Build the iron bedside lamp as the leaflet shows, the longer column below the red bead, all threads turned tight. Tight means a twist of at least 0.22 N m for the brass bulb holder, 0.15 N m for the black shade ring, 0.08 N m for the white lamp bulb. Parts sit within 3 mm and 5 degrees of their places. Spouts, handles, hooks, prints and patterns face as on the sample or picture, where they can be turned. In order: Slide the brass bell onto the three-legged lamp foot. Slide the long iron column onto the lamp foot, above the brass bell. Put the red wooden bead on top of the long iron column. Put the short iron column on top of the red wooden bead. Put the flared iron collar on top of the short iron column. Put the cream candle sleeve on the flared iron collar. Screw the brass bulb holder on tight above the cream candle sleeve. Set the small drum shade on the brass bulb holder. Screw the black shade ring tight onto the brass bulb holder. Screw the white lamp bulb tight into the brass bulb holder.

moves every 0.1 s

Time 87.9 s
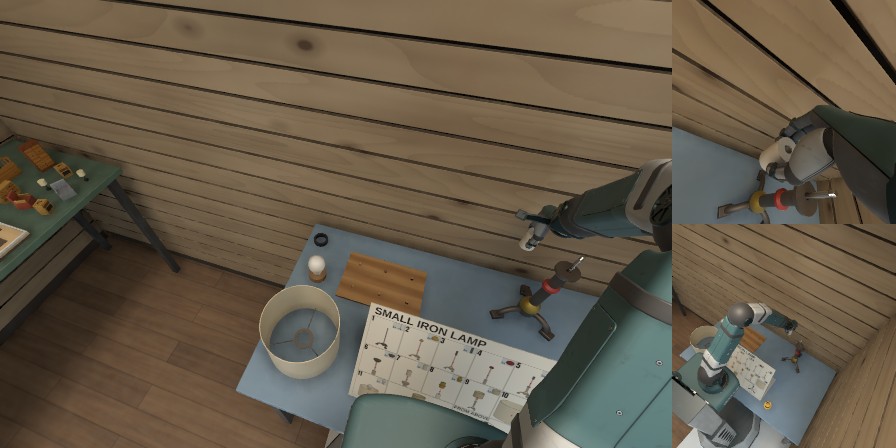C550 R627654368498600501558500582028t516526624i524569625m506568625e579543287

R541471477499508500500
R540471476499508500500
R536477476500508500500
R530488479500507499500
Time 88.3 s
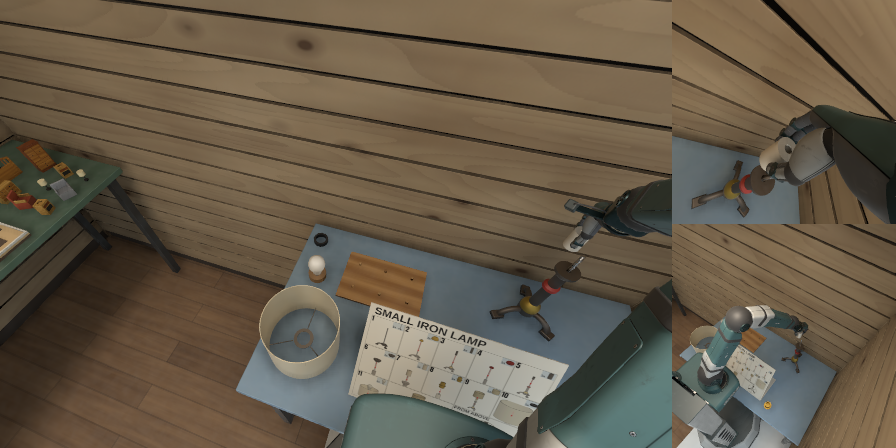C550 R643642359498600501568501574028t516526624i524569625m506568625e581540279

R521499485500505499500
R511508493
R503510497
hold
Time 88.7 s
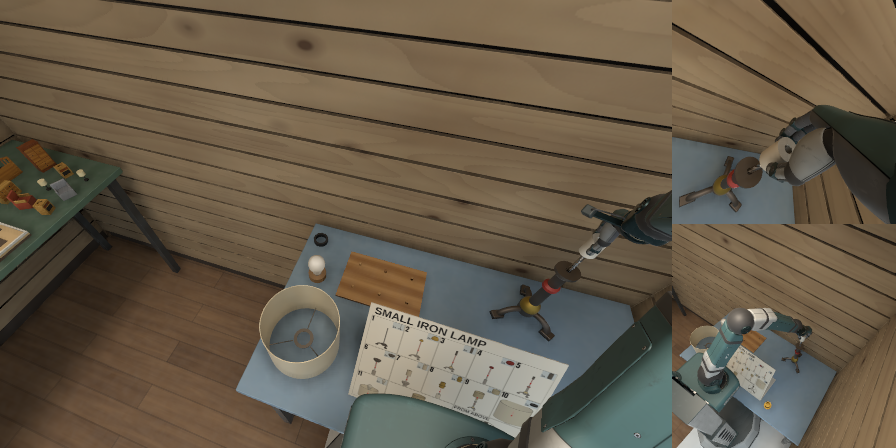C550 R649643355498600502571500571028t516526624i524569625m506568625e583540278

hold
hold
R501502500501501500500
R501504500501502500500
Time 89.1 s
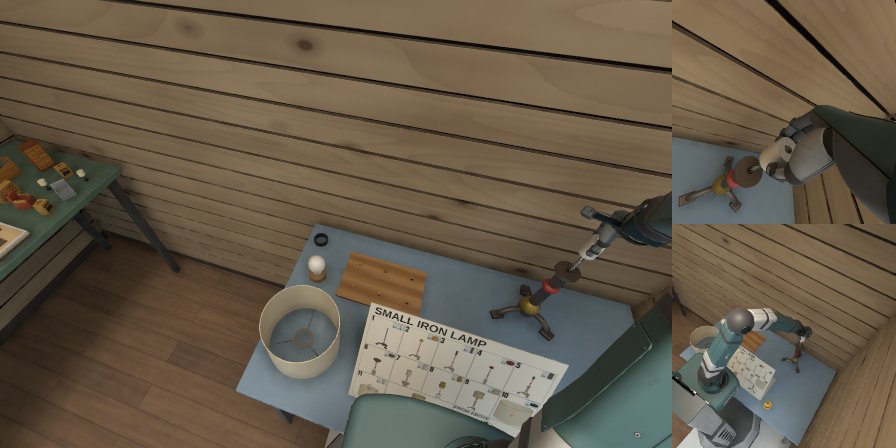C550 R649643355498600502571500570028t516526624i524569625m506568625e583540278

R500507499501502500500
R500508499502502500500
R500509499
R500511499
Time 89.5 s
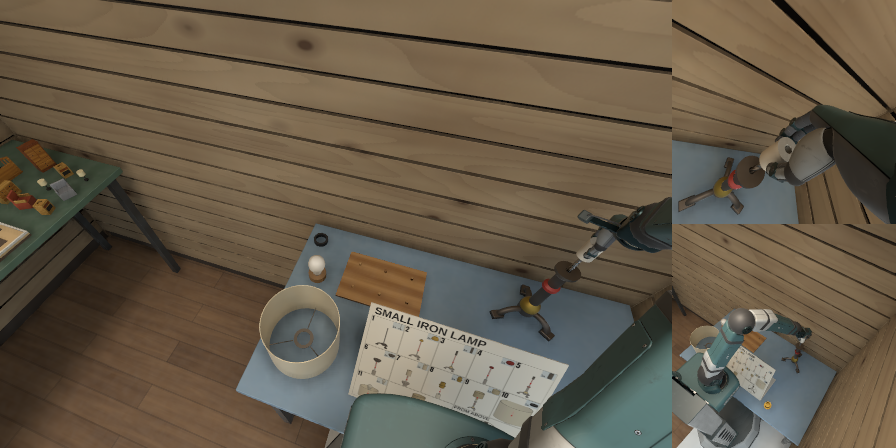C550 R649646355498600504573498569028t516526624i524569625m506568625e584541279

R500513500
R500516500
R500521500
R501525500
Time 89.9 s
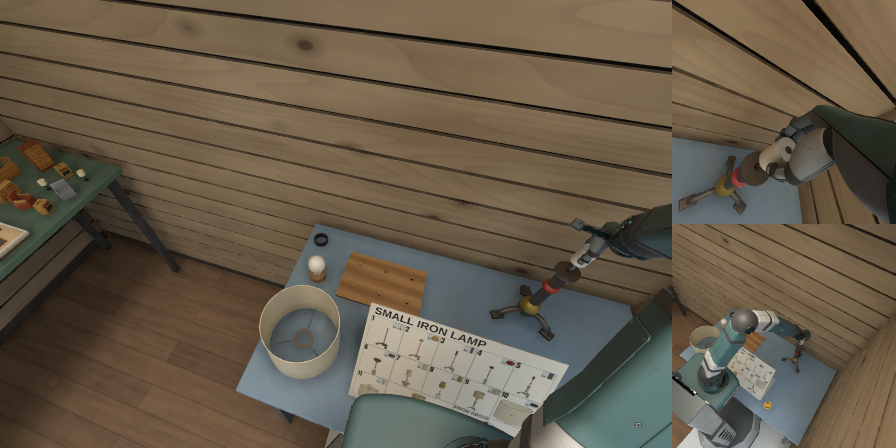C550 R649653354498600504573498569028t516526624i524569625m506568625e586543282

R501524500
R500519500
R500513500
R500509500
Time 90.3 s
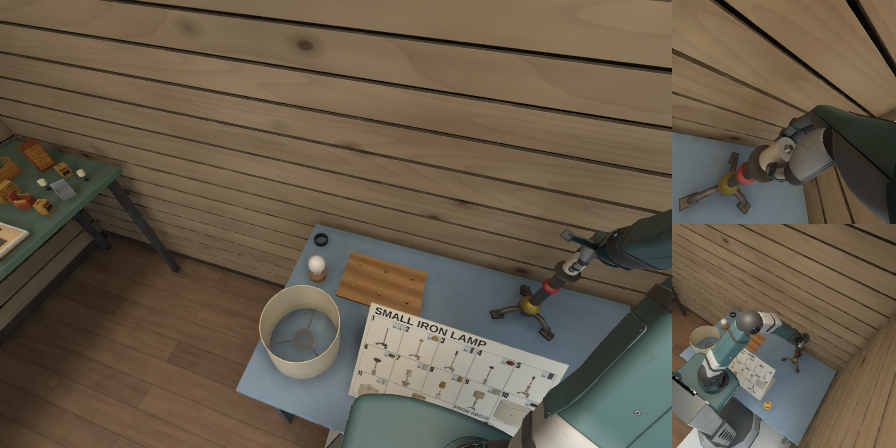C550 R649661355498600504573498569028t516526624i524568625m506568625e589547285

R500505500
hold
hold
Rt500509498i500495499m500496499
Rt500503500i500498500m500499500
